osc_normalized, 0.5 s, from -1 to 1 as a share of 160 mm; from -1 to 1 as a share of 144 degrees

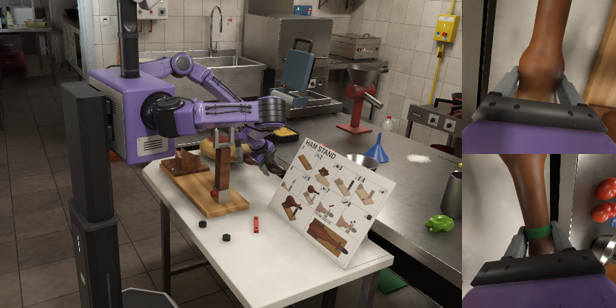R 570 -161 98, 56 6 -82, 83 2 56, 49. L 578 -8 77, -6 -33 -94, -100 9 3, 75. Base. Camera -476 -1277 774, 56 74 -38, 81 -59 4

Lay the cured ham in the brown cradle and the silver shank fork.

[0.271, 0.150, 0.655, -0.101, -0.007, 0.061, 0.18, 0.140, 0.063, 0.430, -0.097, -0.004, 0.064, -0.40, 0.000, 0.000, 0.000]
